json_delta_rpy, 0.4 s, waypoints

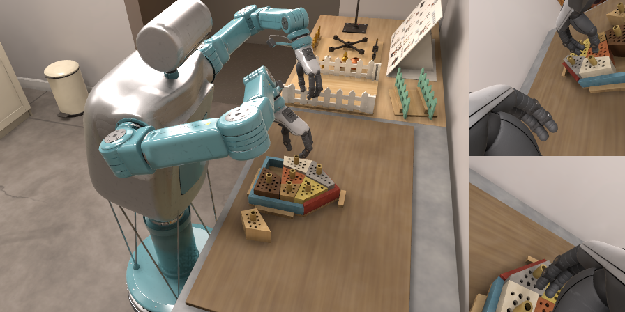R 460 49 126, 4 2 -100, 93 -38 3, 29, tips 15 25 124, 24 69 125, 6 69 125. L 441 283 179, 0 0 -100, -73 68 0, 32, tips 15 -23 124, 24 -70 125, 7 -70 125. Base. Camera 637 -830 845, -30 71 -63, 94 33 -7

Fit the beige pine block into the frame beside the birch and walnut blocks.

{"right": {"position": {"x": -17.6, "y": -68.0, "z": 7.1}, "rotation": {"roll": -0.5, "pitch": 0.9, "yaw": 28.4}, "grip": 0.29, "thumb": {"thumb_x": -0.1, "thumb_y": 0.8, "thumb_z": -0.3}, "index": {"index_x": 0.1, "index_y": -0.3, "index_z": -0.2}, "middle": {"middle_x": 0.0, "middle_y": 0.3, "middle_z": -0.3}}, "left": {"position": {"x": -0.2, "y": -0.4, "z": 0.1}, "thumb": {"thumb_x": 0.2, "thumb_y": 0.2, "thumb_z": 0.0}, "index": {"index_x": 0.0, "index_y": -0.1, "index_z": 0.0}, "middle": {"middle_x": 0.0, "middle_y": -0.1, "middle_z": 0.0}}, "base": {"forward": -0.1, "left": 0.2, "turn_left": 0.0}}
